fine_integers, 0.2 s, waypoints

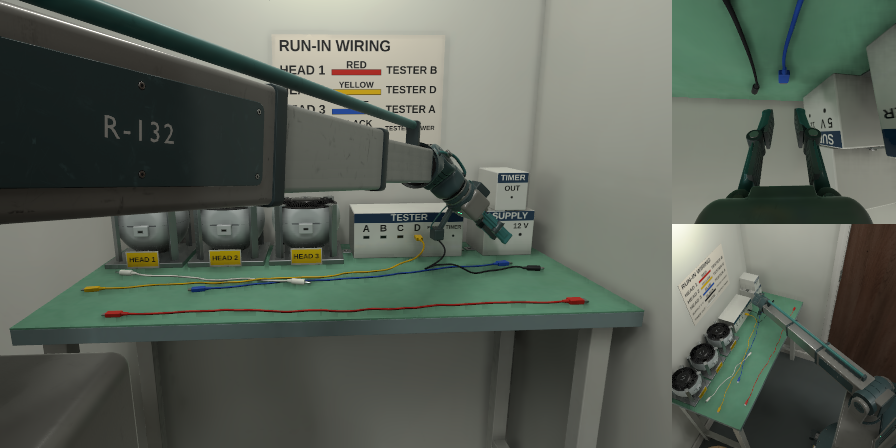R 862 -630 75, 18 -73 -66, 97 24 0, 27. Base. Camera -69 -225 313, 97 -5 -22, -5 -100 -1
86250,-63018,7479,14704,18860,-6596,2691,0,0,0

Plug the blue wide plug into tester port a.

86363,-63126,6962,14831,18789,-6657,2692,16,0,4
